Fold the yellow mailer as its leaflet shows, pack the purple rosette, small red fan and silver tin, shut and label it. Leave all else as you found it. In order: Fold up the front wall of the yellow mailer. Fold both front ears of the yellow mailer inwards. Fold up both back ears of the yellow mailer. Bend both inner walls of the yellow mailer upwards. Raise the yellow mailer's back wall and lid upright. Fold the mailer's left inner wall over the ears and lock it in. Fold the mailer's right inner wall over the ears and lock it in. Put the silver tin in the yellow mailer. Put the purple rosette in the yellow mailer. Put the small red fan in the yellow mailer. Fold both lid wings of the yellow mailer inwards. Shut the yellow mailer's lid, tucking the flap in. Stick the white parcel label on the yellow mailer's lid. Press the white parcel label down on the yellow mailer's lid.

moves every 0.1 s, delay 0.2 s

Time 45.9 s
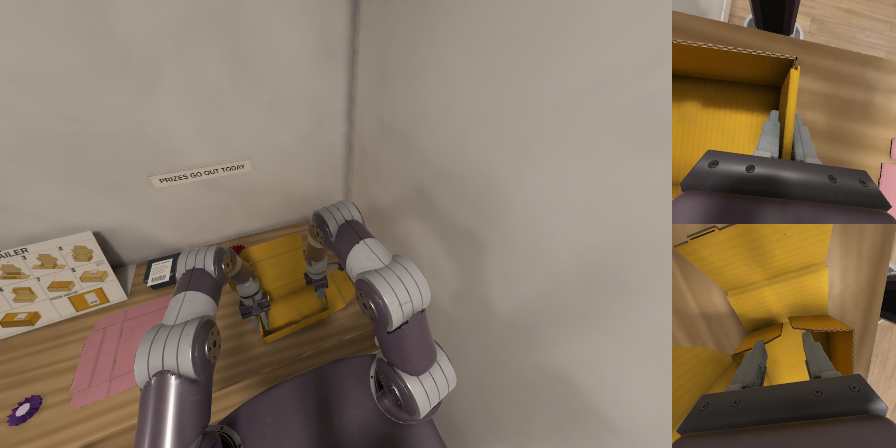C545 R481696360499600502534502406050e498577332 L431710330516590459406501465017e428598321

L500512494
L500514494
hold
hold
hold
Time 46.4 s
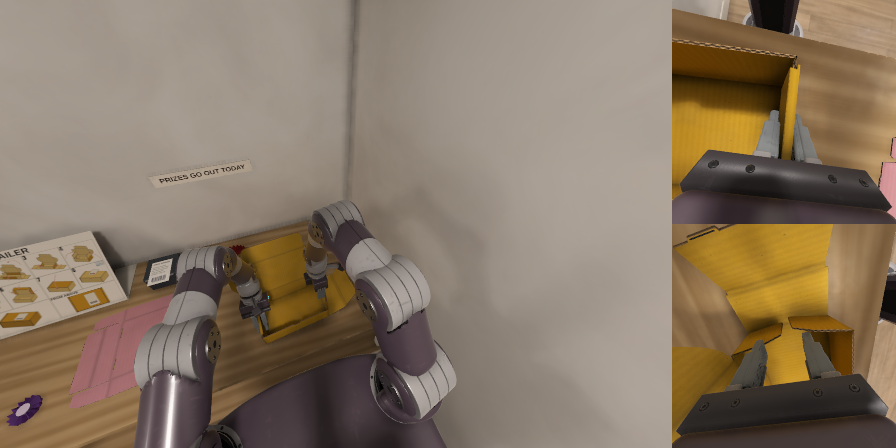C545 R481696360499600502535502406050e497578332 L430710330515590460406500466017e428598321

L500512493491501497490
hold
hold
L501512493490500498493
L501512493490500498493
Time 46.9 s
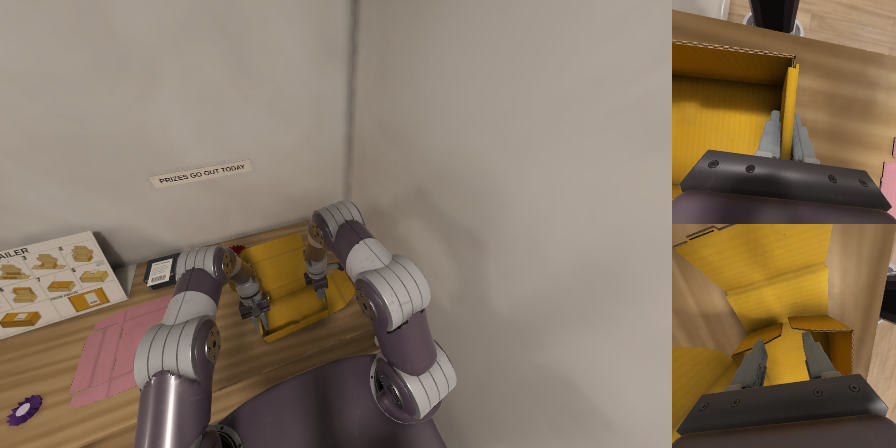C545 R481696360499600502535502406050e497577332 L430710330516590460406501466014e427598321

L500512493490501498493
hold
hold
hold
L500512493490501498500
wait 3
L500513493490501498509
L500514493
hold
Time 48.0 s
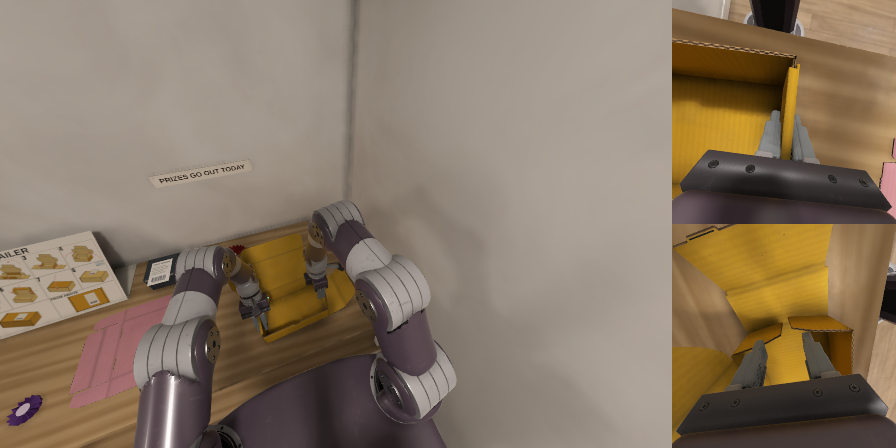C545 R481696360499600502535502406050e497577332 L430710330516591461406501465014e427598321

L500514493490501497509
hold
hold
hold
hold
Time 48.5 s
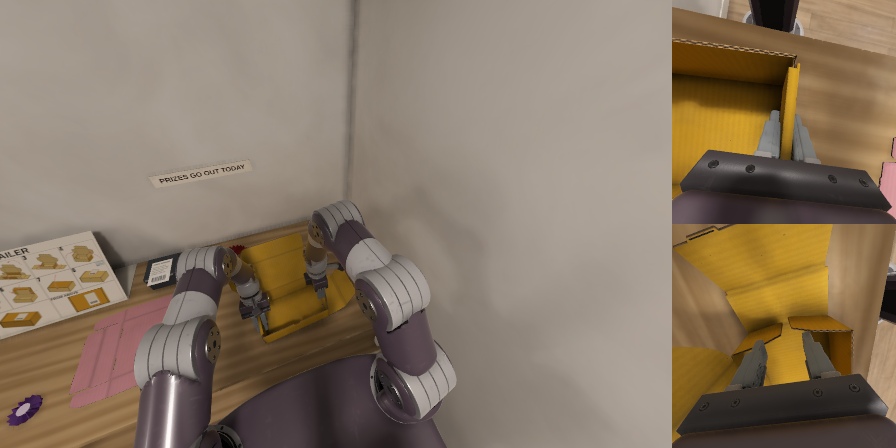C545 R481696360499600502535502406050e497578332 L430711330515591460406500466016e427598321

R505487495498511499508 L500507496495501499490
R510471491498523500500 L500502499499501500500
R511469495499533500500 L500501499
R511478497499540500500 L500501498498501501500
R510485500499544500500
